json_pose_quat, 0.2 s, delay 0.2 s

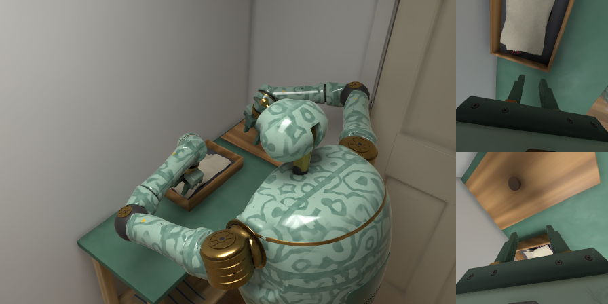R 562 -356 906, 28 0 -96, -94 17 -28, 57. L 526 22 909, 30 3 -95, -95 -11 -30, 30. Base. Camera -347 676 1944, 55 -55 -63, -70 -72 1
{"right": {"position": [0.562, -0.356, 0.906], "rotation": [0.110, -0.636, 0.759, -0.093], "gripper": 0.057}, "left": {"position": [0.526, 0.022, 0.909], "rotation": [0.113, -0.738, 0.658, -0.101], "gripper": 0.030}, "base": [0.000, 0.000, 0.000]}

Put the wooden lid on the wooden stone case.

{"right": {"position": [0.582, -0.439, 0.891], "rotation": [0.029, -0.564, 0.825, -0.019], "gripper": 0.060}, "left": {"position": [0.539, 0.084, 0.917], "rotation": [0.021, -0.746, 0.665, -0.019]}}
